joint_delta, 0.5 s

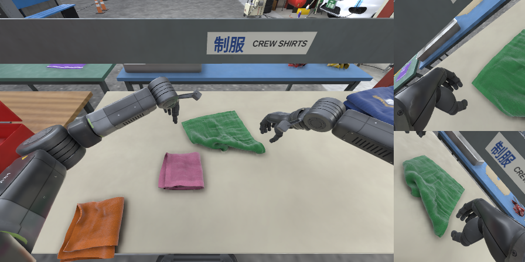R joints 71 67 -75 110 65 -53 26, 496 -285 886, 0 0 -100, 94 35 0, 34, tips 15 22 124, 21 71 125, 4 72 125, -13 72 122, -28 74 109. L joints 73 25 -70 89 38 -82 62, 591 91 896, 0 0 -100, -100 -7 0, 34, tips 15 -22 124, 21 -71 125, 4 -72 125, -12 -72 121, -28 -75 109. Torso joints 269. Base. Head 0 45. Camera 103 -2 1357, 66 0 -75, 0 -100 0

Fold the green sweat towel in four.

R564321484289522466457500t500499500i500500500m500501500r500500500l500499500 L515419484383470482565501t500501500i500500500m500500500r500500500l500500500 T499 B500500500
